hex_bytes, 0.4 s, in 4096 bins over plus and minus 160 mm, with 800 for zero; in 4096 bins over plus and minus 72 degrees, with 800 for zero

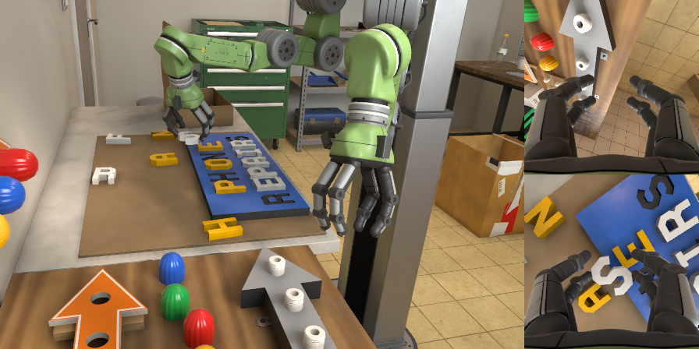R -171 394 1208, 10 93 35, 96 0 -29, 57, tips 18 -36 147, 18 36 147, -18 38 147, -18 -38 147. L 151 331 605, -9 93 -35, 86 25 45, 50, tips 18 33 147, 18 -33 147, -18 -33 147, -18 33 146. Base. Camera 1292, 2 39 92, 100 -6 0

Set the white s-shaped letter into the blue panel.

A8391E9089407FA4D68B7800800800800800800800800800800800800800800800800800800993800800800800800800800800800800800800800800800
